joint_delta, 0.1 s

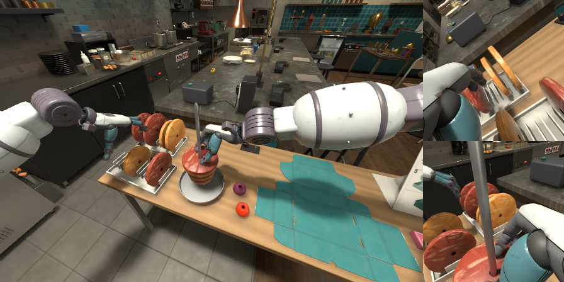R joints 131 40 -116 121 59 -25 89, 609 89 212, -25 52 -82, 90 43 0, 28, tips 20 24 153, 22 91 155, 9 54 93. L joints 51 74 -18 119 70 -65 15, 646 402 202, 1 0 -100, -94 33 -1, 119, tips 21 38 137, 30 -153 137, 6 -154 138. Torso joints 430. Base. Head 6 41. Camera 222 9 621, 75 8 -66, 10 -99 0

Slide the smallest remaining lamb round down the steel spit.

R531509484498549512464507t500495501i498505500m500500500 L487495495498487513501500t500500500i500500500m500500500 B500500500 E501500
